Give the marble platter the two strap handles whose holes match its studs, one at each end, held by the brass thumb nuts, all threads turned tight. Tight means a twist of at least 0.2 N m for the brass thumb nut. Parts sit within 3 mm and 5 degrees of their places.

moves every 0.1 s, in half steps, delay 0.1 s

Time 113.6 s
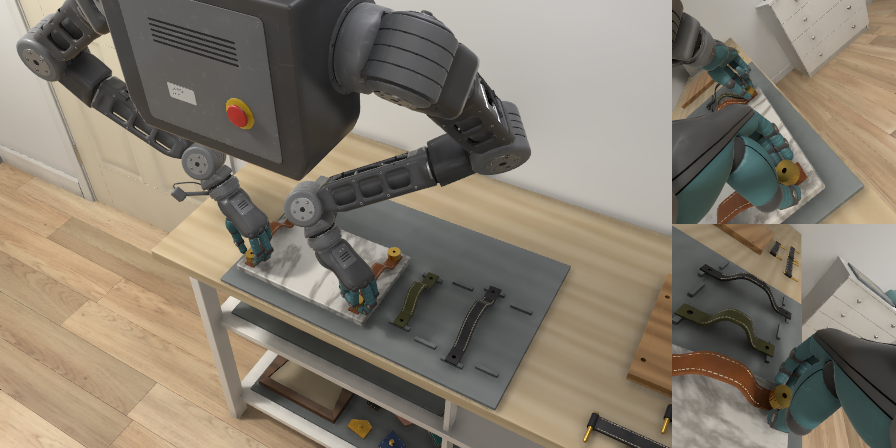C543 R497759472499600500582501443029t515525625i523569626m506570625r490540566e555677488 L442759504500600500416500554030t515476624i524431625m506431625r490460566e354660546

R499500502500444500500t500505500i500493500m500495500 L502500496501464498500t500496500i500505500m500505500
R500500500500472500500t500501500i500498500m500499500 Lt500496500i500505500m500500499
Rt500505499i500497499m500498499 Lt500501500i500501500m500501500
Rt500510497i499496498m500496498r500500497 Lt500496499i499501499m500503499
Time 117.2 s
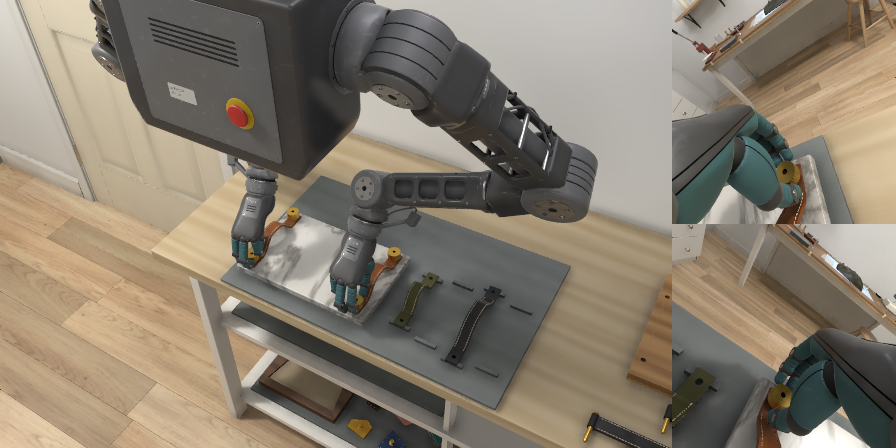C543 R498759472499600501466500406029t515525624i524569625m506569625r490541565e573676461 L442759503500600500512500599029t516475625i523431625m507431626r490460563e377668564

R498500499501376498500 L499498497499382497500
R498500499501378498500 L500498496499392497500r500500501
R500500500499382497500 L500498496500406496500i501499500
R500500500499388497500 L500498496500418496500
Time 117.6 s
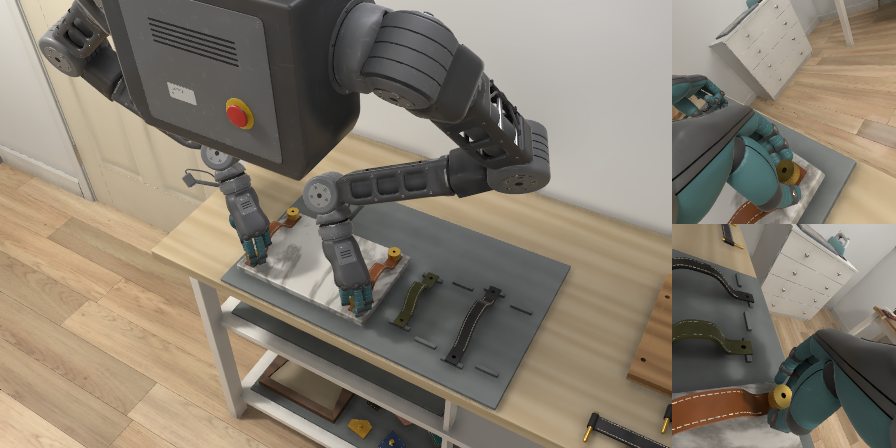C543 R497759472499600500550501414029t515525624i524569625m506569625r490540566e561678480 L442759504499600500435500576029t515475625i523431625m507431626r490460566e360661554

R500500500500398500500t500505500i500495500m500495500 L501498494499432497500t500494500i500505500m500506500e452492431
R500498500500414500500 L501500494501446498500i500505500
R500500500501438498500t500505500i500494500m500495500 L504500497501462498500t500494500i500505500m500503500
R498500499501468498500t500501500i500499500m501500500 L501500498501480498500t500498499i500501500m499502499
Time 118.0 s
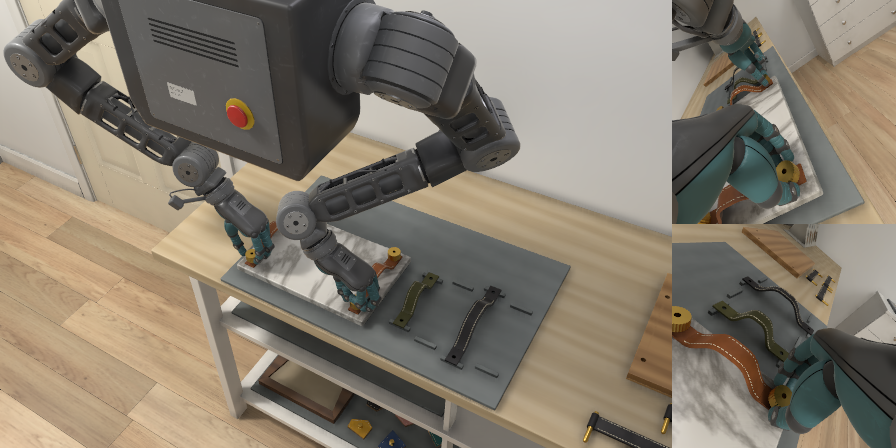C543 R497759472500600500594500465022t515528625i524565626m506566625r490540566e552677491 L442759503500600500408500540022t515472625i524435626m507435626r490460566e351660540

Rt500504499i499498499m500498499r500500499 Lt502494498i499502499m499504498
Rt500509497i499496498m500496498r500500497 L500500500500498500500t502490497i499504499m499506498r500500497
Rt500510497m499495498 Lt502487497i499505499m500506498
Rt500507498i500498499m500497499r500500497 Lt502488497r500500497
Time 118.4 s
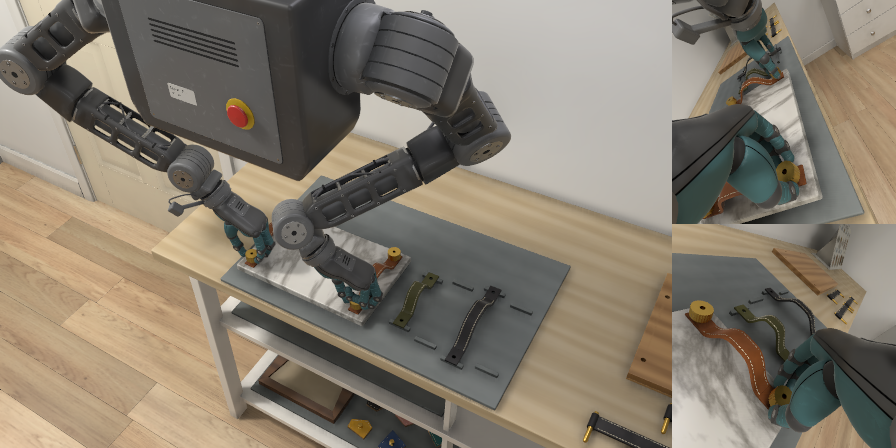C543 R497759472500600500596500473020t516529624i524564625m506565625r490540564e551677492 L442759503501600500406501535020t514471624i524435625m506435625r490460564e350660538

R500498500498508499500r500500497 L501500498500506500500i499506498r500500497
R500498500500528500500r500500497 L501500498500518500500m500506498
R501500498500556500500t500506499m500496499r500500497 L501500498502534501500r500500497
R503500499499584502500 L500500500502552501500e535504563
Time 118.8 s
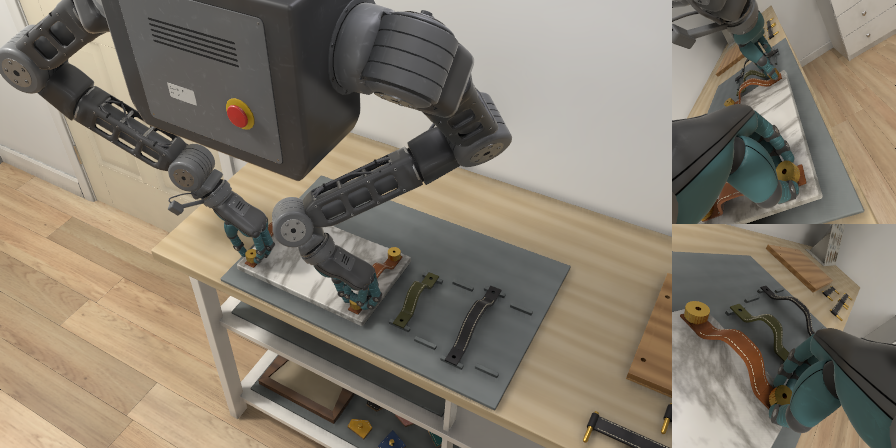C543 R497759472500600500592500461020t515530624i524564625m506566625r490540560e553677489 L442759503501600500409501542020t515471624i523435625m506436625r490460560e353660544

R501500498499602502500i499497500r500501498 L500500500500568500500r500499497e543508565
R501500498500610500500 L500500500499582502500
R501500498500612500500t501508498i499496500m499494498r500501498 L498500499499592502500
R501500498500616500500t500507498i500497499m499495498r500501499 L500500500499604502500t499488497r500499499
